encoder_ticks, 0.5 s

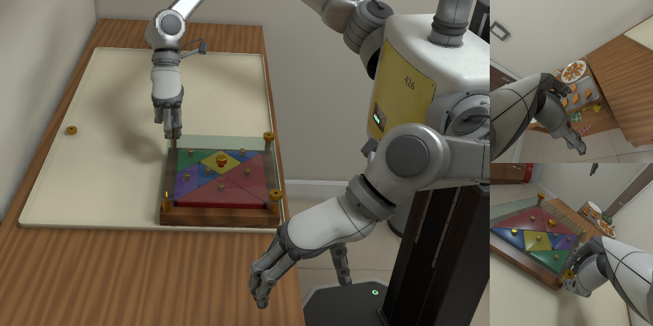R joints 96 76 -114 102 -35 39 109, 558 -216 94, -1 1 -100, 18 98 0, 17, tips 16 33 134, 26 67 135, 6 67 135, -11 47 60. L joints 50 121 -44 141 84 -49 53, 472 422 235, 0 0 -100, -100 0 0, 104, tips 9 10 133, 25 -112 135, 6 -113 135, -11 -113 131. Torso joints 627. Base. Camera 714 936 810, -23 -79 -57, -97 24 6
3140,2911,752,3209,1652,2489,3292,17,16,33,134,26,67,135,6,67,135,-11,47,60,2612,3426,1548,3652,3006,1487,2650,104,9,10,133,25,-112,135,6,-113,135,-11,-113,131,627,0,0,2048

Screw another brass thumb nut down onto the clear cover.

3175,2927,711,3250,1614,2405,3404,21,16,31,134,26,69,135,7,69,136,-11,46,60,2612,3426,1548,3652,3005,1487,2650,104,9,10,133,25,-112,135,6,-113,135,-11,-113,131,627,0,0,2048
